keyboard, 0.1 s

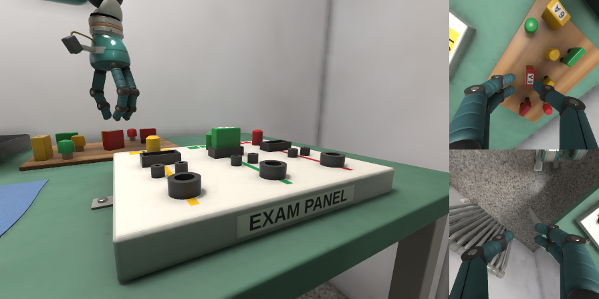R 379 -59 162, -2 100 0, -97 -2 26, 34, tips 0 -26 145, 12 25 146, -12 25 147. L -236 12 455, -1 100 -1, -90 0 44, 29, tips 0 23 145, 12 -23 147, -12 -22 147. Base. Head 14 12. Camera 102, 0 20 98, 100 0 0

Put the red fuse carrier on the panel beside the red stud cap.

L> a3 f4 w2
